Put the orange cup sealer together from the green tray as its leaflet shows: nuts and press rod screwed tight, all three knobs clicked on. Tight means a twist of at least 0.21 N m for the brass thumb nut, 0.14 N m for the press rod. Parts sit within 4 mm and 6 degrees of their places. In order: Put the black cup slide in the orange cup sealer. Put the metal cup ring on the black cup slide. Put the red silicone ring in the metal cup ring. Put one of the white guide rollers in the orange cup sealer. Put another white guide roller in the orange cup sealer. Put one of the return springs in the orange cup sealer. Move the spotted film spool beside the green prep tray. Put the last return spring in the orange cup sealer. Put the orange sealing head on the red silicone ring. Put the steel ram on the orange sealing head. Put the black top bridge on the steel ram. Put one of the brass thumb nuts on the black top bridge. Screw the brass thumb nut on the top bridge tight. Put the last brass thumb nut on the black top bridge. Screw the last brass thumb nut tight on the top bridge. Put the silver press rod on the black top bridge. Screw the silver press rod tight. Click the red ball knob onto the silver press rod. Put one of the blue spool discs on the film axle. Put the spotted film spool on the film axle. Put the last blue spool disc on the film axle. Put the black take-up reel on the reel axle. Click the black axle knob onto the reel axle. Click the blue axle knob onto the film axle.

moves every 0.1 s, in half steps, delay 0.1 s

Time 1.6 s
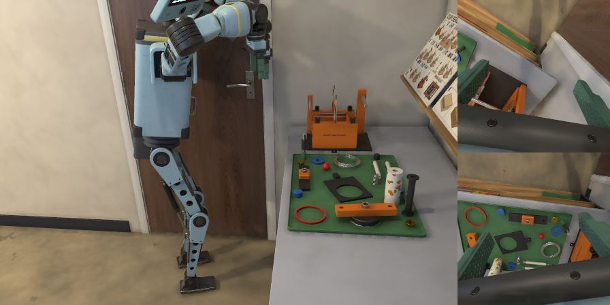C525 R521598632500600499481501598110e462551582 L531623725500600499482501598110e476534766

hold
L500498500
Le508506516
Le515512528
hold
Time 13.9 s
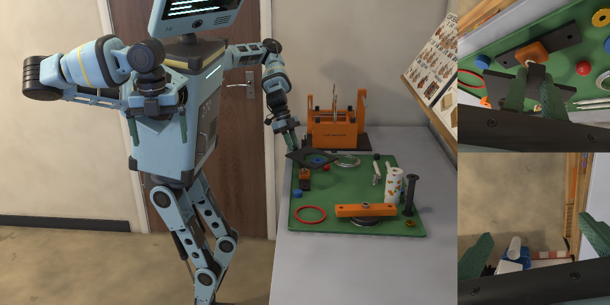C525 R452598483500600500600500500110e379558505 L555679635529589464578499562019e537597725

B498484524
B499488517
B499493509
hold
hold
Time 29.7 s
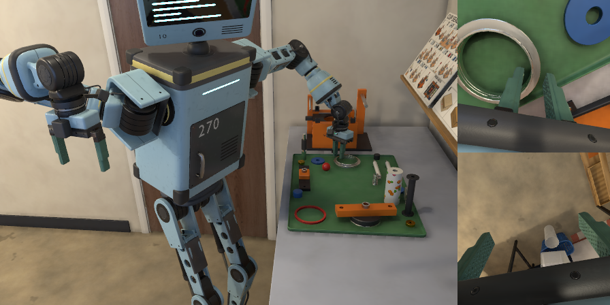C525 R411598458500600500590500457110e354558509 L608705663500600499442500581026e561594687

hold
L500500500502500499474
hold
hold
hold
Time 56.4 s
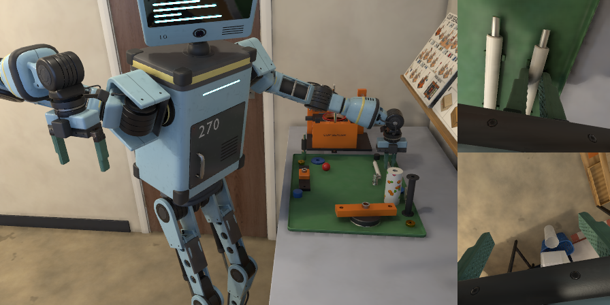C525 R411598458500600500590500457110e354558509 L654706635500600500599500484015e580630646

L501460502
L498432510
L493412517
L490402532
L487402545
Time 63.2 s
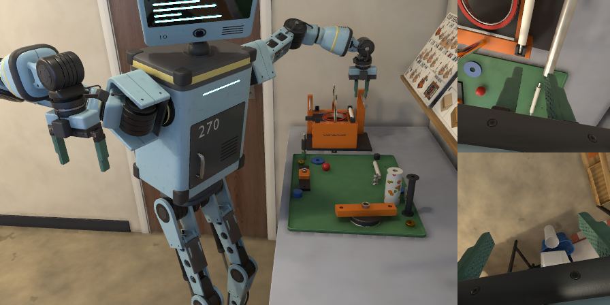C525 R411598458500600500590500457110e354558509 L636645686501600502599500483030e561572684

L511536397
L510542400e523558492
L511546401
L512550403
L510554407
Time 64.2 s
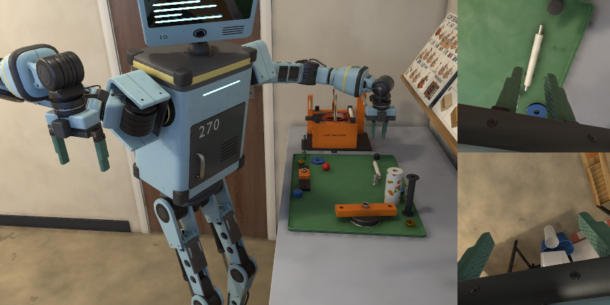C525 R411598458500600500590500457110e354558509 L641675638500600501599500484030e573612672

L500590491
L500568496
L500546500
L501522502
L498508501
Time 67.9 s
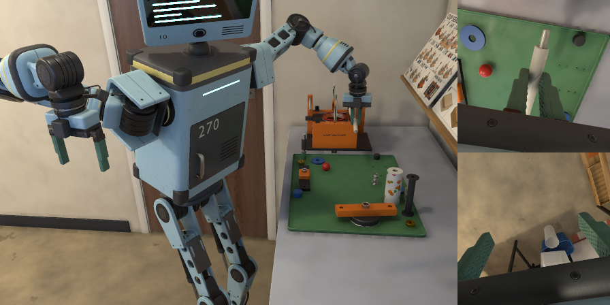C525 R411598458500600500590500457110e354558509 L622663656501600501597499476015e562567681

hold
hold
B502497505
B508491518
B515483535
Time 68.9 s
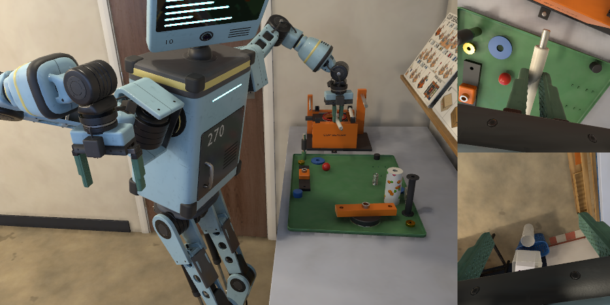C525 R438599430500600500597500477110e370558473 L604663668500600501600500497015e542567680

B510488524
hold
hold
hold
hold
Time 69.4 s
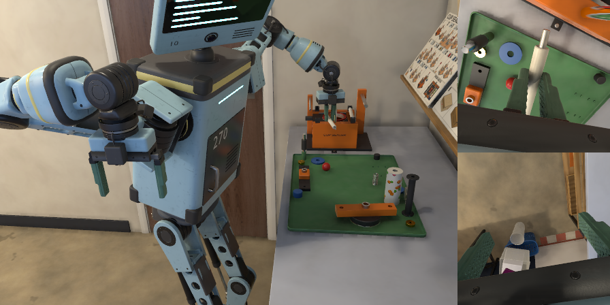C525 R446598424500600500598500483110e379558458 L598663671500600501600500503015e534567678

hold
hold
hold
L499500503
hold
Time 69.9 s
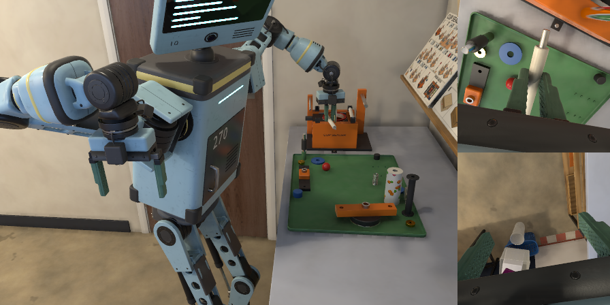C525 R446598423500600500598500483110e379558458 L598663671500600501600500503015e534567679

hold
L499492512
L497482529500502500500
L496470552500504500500
L493464573500506500500
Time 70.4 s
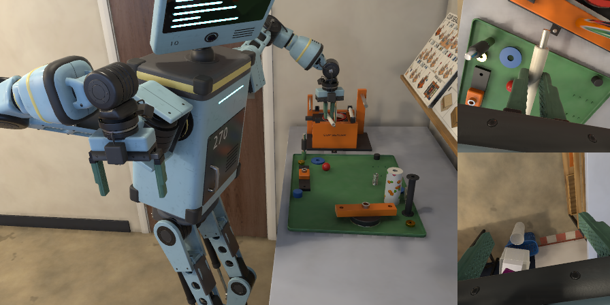C525 R446598423500600500599500483110e379558458 L598660675500600501600500502015e533565678

L494462587500510500500
L493466594502510499500
L493476599502510499500
L492484601502512499500
L493496599500512500500
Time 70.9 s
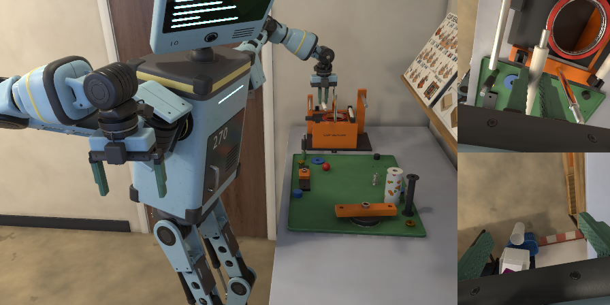C525 R446598423500600500599500483110e379558458 L596652700501600501600499493015e528564680

L496504590502510499500
L497518572503510501500
L497532551503508501500
L500552530
L500562513502504499500
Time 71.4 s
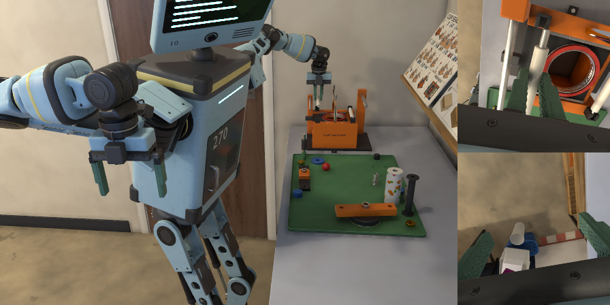C525 R446598423500600500599500483110e379558458 L595658720501600502599499484015e533577682

L500554504
L498536501
L500516500
hold
hold
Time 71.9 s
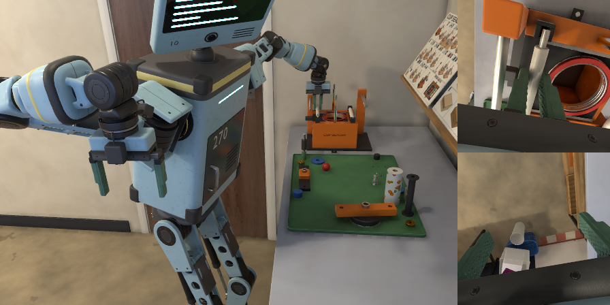C525 R446598423500600500599500483110e379558458 L595667721501600502599499483015e534582682

hold
L500500500498500501500
L500502500
L500506500497500499500
L500508500
L500508500
L500508500
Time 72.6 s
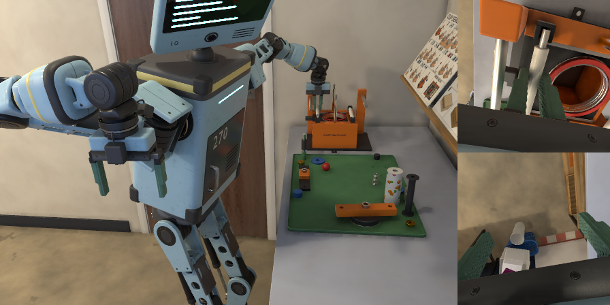C525 R446598423500600500599500483110e379558458 L595668721501600501599499483015e535583682

L500510500
L500510500
L500510500
L500508500
L500508500
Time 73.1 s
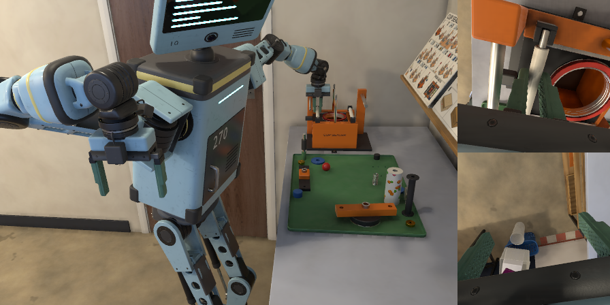C525 R446598423500600500599500483110e379558458 L595671721501600501599499483015e535585682

L500508500
hold
hold
hold
L500502500500500500511
L500498500
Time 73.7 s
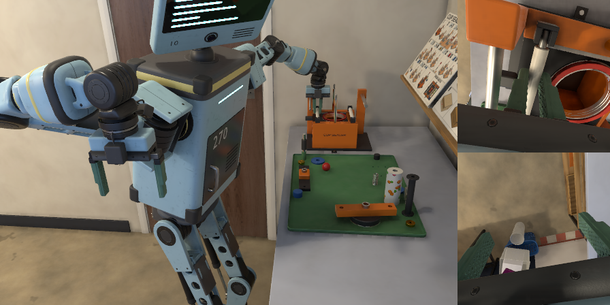C525 R446598423500600500599500483110e379558458 L595672721501600500599499483015e536586682

L500484500
L500464500
L500448500
L500438500
L500432500
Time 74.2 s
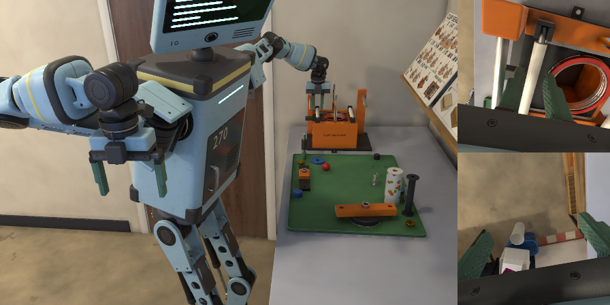C525 R446598423500600500599500483110e379558458 L595665721501600500599499483026e534582682

L500428496500502500510e480464501
L503418485500510496500e471454501
L506410468501518493500
L510424441503524492500
L516450415502526490500
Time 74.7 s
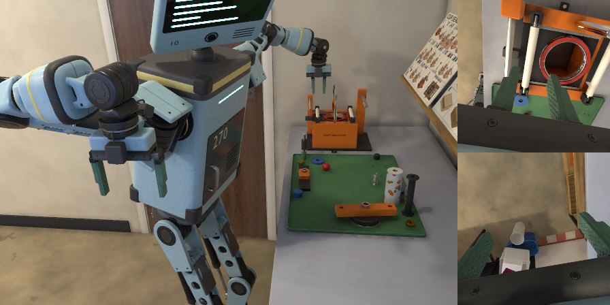C525 R446598424500600500599500483110e379558458 L596644717504600501597496476036e528569682

L520474401502526490500
L520490397502528490500
L518502393503528489500
L518506393503528489500e493486495
L520512392503528489500
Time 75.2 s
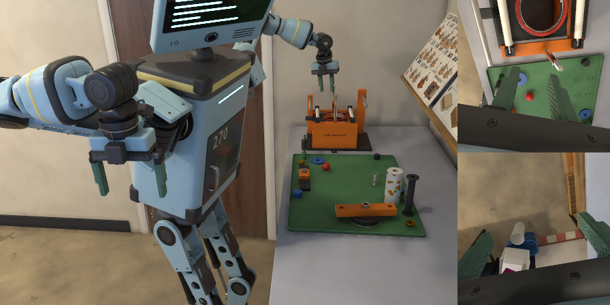C525 R446598423500600500599500483110e379558458 L600637691514599502587489452036e521556679

L521518394504528491500
L520522397506526490500
L520526397506526490500
L518532398506528490500
L518536400508528489500
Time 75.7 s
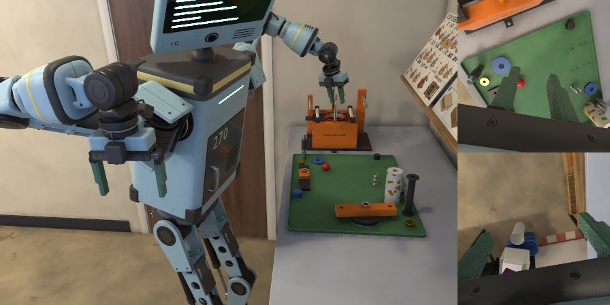C525 R446598423500600500598500483110e379558458 L606643659525597503568485428036e527556677

L519540402508526489500e545536499
L518542405508526489500
L518546409509526491500
L516546415509524491500
L512538433507518492500
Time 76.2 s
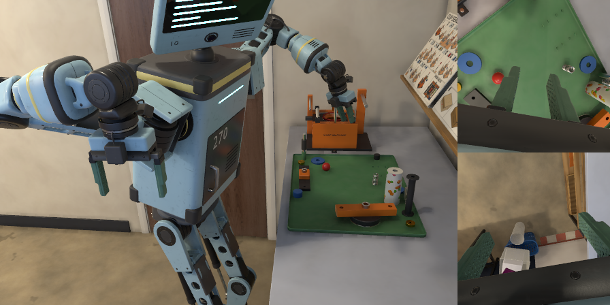C525 R446598423500600500599500483110e379558458 L610653635534594504549486414036e538567676

L507526458506512495500e522568504
L506518472504510495500e521526493
Re501502502 L507518474503508496500e526490482
L507518471503508496500e537468472
Re499500498 L508518469503510496500e540460463
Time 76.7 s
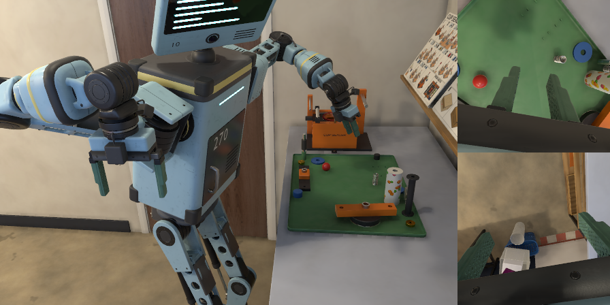C525 R446598424500600500599500483110e379559458 L613661623539592504537489408036e546581675

Re500500496 L510532459506512495500e559450440
L516546444510518493500e579450409
L521562437511522492500e586484401
L531576443511524492500e574520414
L537582458510522493500e562542424
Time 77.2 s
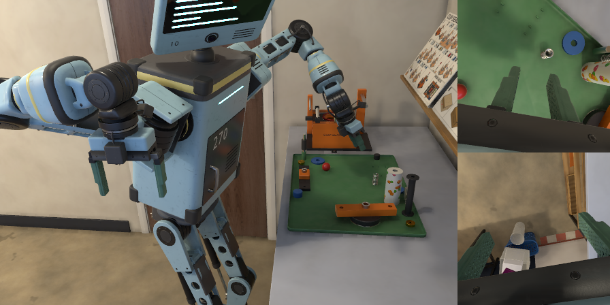C525 R446598423500600500599500483110e379559458 L617672610545589505523494403036e564570656

L539582480508516494500e549550438
L535568493506510495500
L528544501503506496500
L518524504
hold
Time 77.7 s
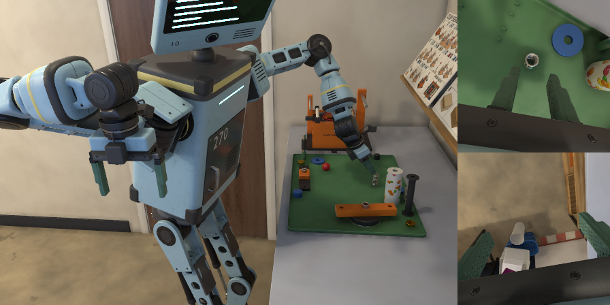C525 R447598423500600500599500483110e379559458 L626691603550587505509500400036e575581641

L503502501500500500500
hold
L501500502
hold
hold
L499498503
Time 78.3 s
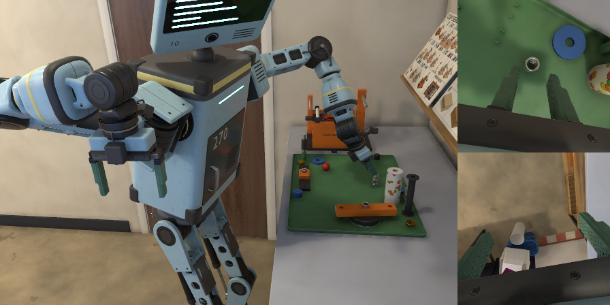C525 R446598423500600500599500483110e379559458 L627692603550587504509500400036e576582640

hold
L501500502
hold
hold
L508510503
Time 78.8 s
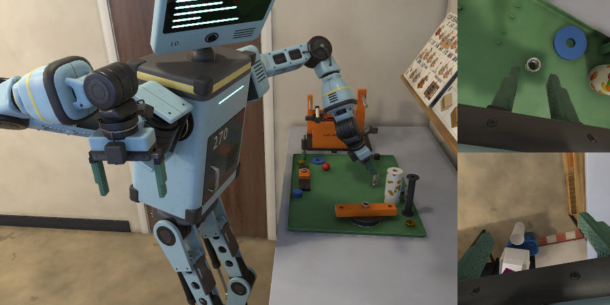C525 R446598423500600500599500483110e379559458 L627692604550587504509500400036e575582640

L518520504
L521530505
L522534502e518510457
L517530502e522496439
L512518501e516492444
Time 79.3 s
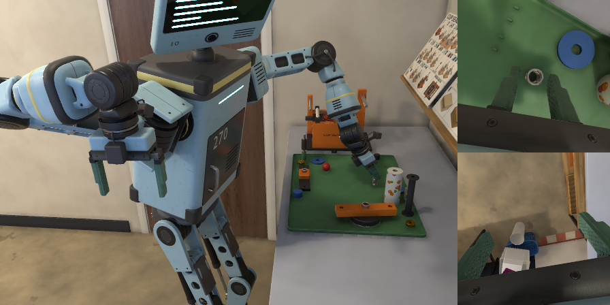C525 R446598424500600500599500483110e379559458 L631699604550587504509500400036e578586635

L505508502e508496469
hold
hold
L500500500500500500474
L500500500
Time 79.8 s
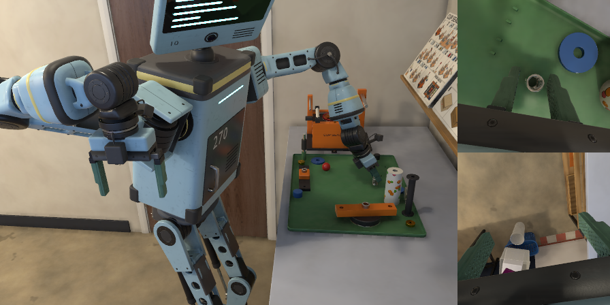C525 R446598424500600500599500483110e379559458 L633700605550587504509500400036e580585627

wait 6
L499500498
hold
hold
hold
L500484500
L501466502e491476521
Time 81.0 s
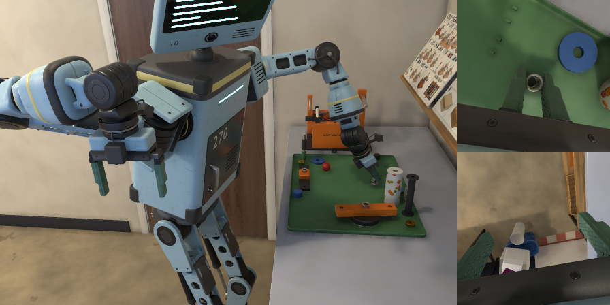C525 R446598423500600500599500483110e379559458 L632701604550587504509500400020e580585627

L499442514
L495426534e472444553
L492424558e459444573
L490434575
L488444585
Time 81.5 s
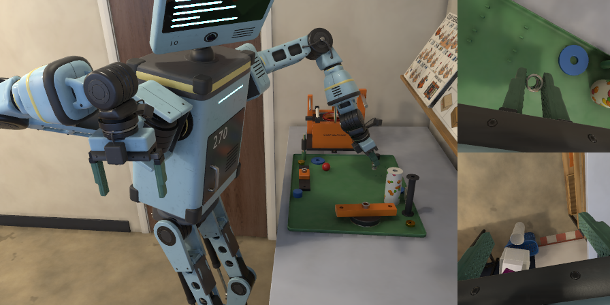C525 R446598423500600500599500483110e379559458 L632684612550586504509500400020e574573640

L490446589e452450550
L488450590e456452537
L489450591e459448526
Re500498500 L488452592e463446511
L489448591
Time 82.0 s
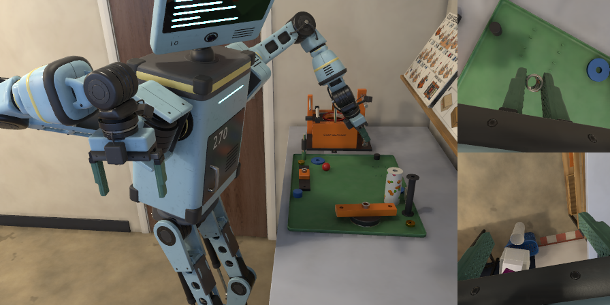C525 R446598423500600500599500483110e379559458 L629670636550587504509500400020e561560653

L488452594
L490448593
L490448593
L489450591e497466468
L490450593e496478480
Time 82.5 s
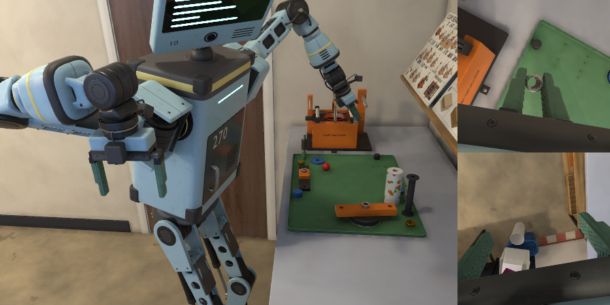C525 R446598423500600500599500483110e379558458 L626656662550586504509500400020e555546649

L488450594e496486488
L490450593e495492496
L489450591
L488452592
L489450591
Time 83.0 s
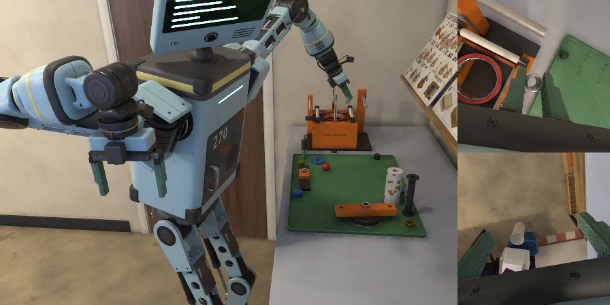C525 R446598423500600500599500483110e379558458 L623642687550587505509500400020e554542647

L488452592
L488452594
L488450594502498499500
L489454591
L492464588
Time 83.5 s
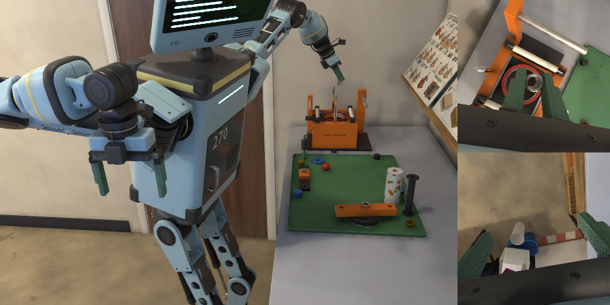C525 R446598423500600500598500483110e379559458 L620627715550587505509501400020e553549655

L491482582
L493512560
L497536538
L499540516
L500532504
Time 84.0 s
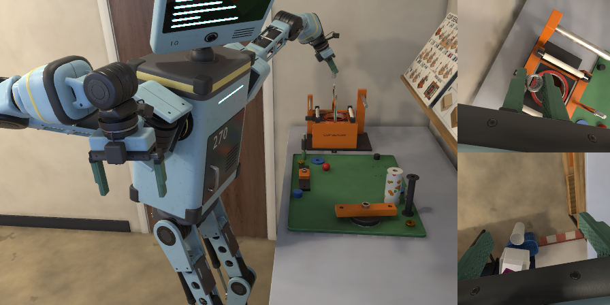C525 R446598424500600500599500483110e379559458 L618627731550587505509501400020e552561664

L500516500500500500500
hold
hold
L504504498
L507512496
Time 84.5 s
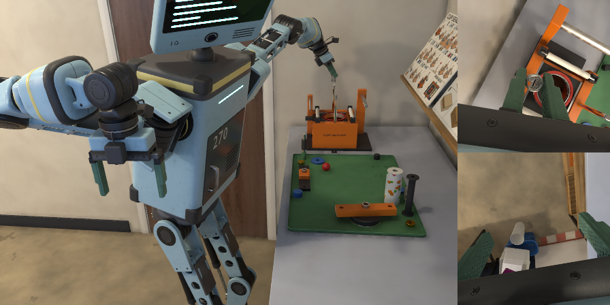C525 R446598423500600500599500483110e379558458 L618631732550587505509501400020e552564665

L505532497
L502550499
L500568500
L500578500
L501582502
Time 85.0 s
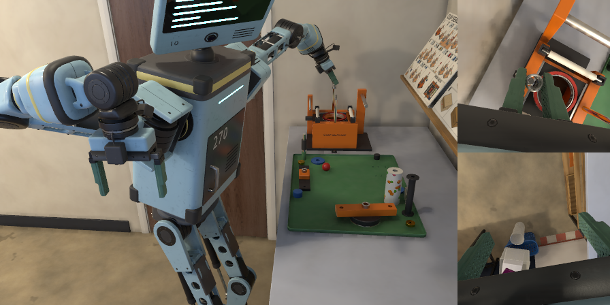C525 R446598423500600500599500483110e379558458 L619644731550587505509501400020e553572667

L502582499
L502576499
L502568499
L502550499
L501530502
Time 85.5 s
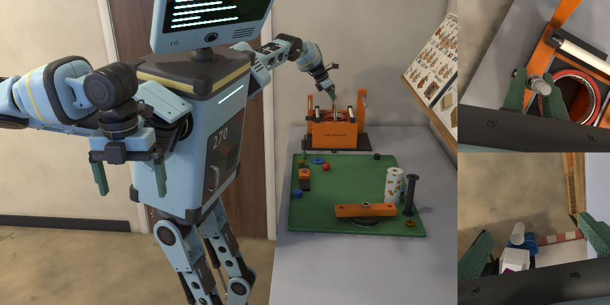C525 R446598423500600500599500483110e379558458 L619663731550587505510501400020e553583670

L500514500
hold
hold
hold
L500500500500500500512
hold
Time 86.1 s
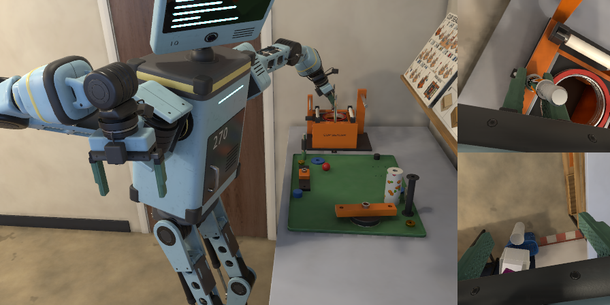C525 R446598423500600500599500483110e379558458 L619668731550586505510501400020e552587671

hold
hold
L497492499
L490480498
L481462494500502500534
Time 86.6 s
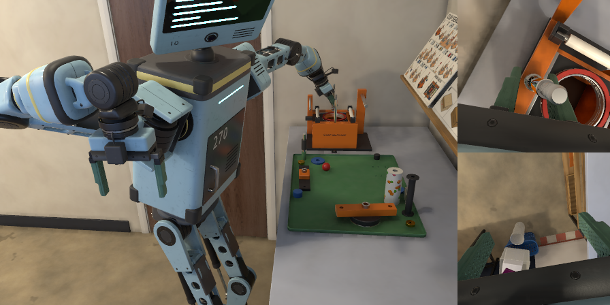C525 R446598423500600500599500483110e379558458 L619667731550587505510501400032e552586671

L469446493e491428496
L463428490498504501500
L460416480498512501500
L468412465496518502500
L481414447496522502500
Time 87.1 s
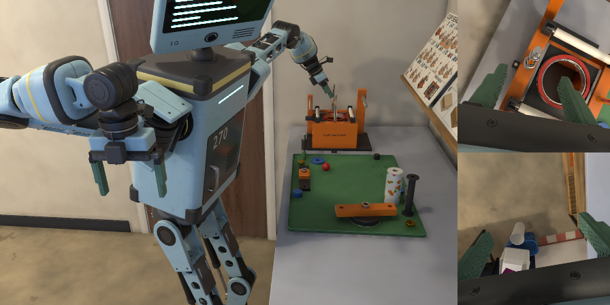C525 R446598424500600500598500483110e379558458 L611651729550586503505500400066e550567668

L503428428496522502500
L525448415496524502500
L540468404496524502500
L544482402496524500500e507466462
L540492400495522498500e505472470
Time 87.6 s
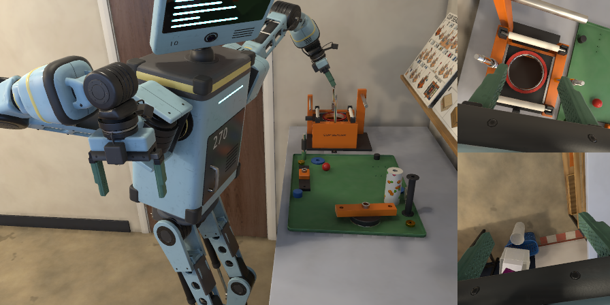C525 R446598423500600500599500483110e379558458 L614633706548587489482498402066e550547656

L535500398495522498500
L529510397496524497500
L526518394496524497500
L520526397495522496500
L515534399495522496500
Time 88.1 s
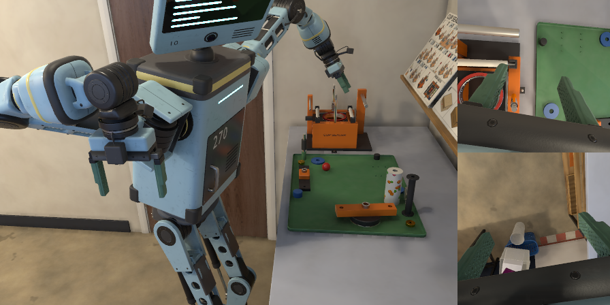C525 R446598423500600500599500483110e379558458 L622635681547585477463495407066e552543649

L509538401495522496500
L505544402495522494500
L502550404495522494500e498518522
L499554408496522493500e501526527
L496552414496518493500
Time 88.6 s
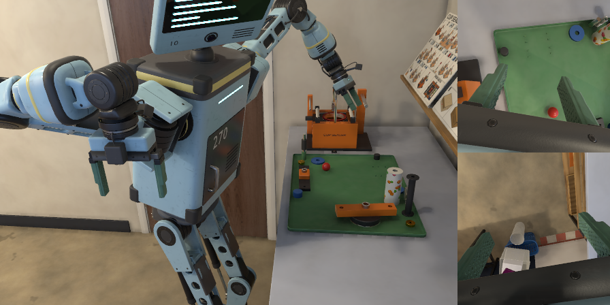C525 R446598423500600500599500483110e379558458 L624646653545582464444494417066e553544650

L494550424496514493500
L493542440496510497500
L495530460497506499500
L497516477
L498506492
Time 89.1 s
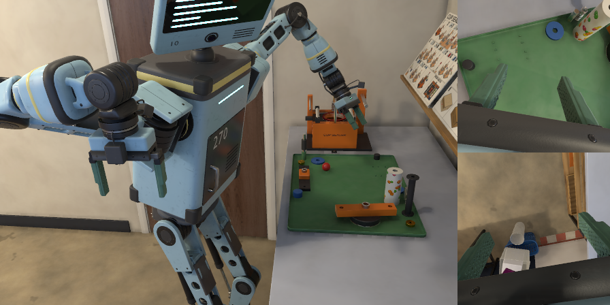C525 R446598423500600500598500483110e379558458 L622658635543579456434494425066e554552656

hold
hold
hold
B498502496
B494508486
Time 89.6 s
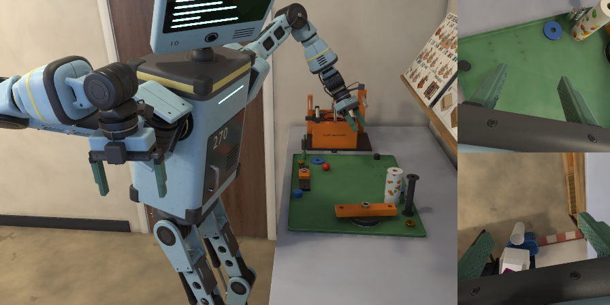C525 R446598423500600500598500483110e379558458 L622659634543579456434494425066e554553656

B489517471
B484524458
B480529450
B479531447
B481529449
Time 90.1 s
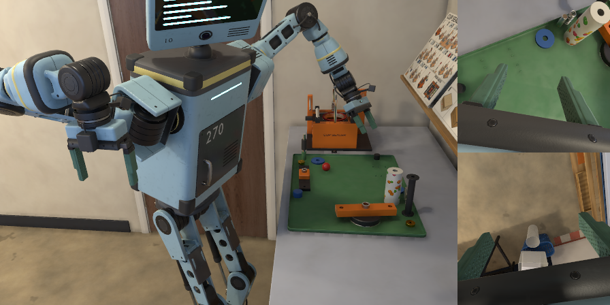C525 R427598442500600500595500469110e367558481 L630659626537579451425494435066e564553657

B484524457
B488517469
B494509484
hold
hold
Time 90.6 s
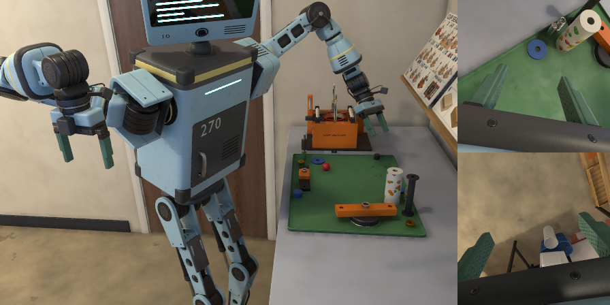C525 R413598460500600500591499458110e356559510 L636659618530579446417494444066e577553656

hold
hold
hold
hold
hold
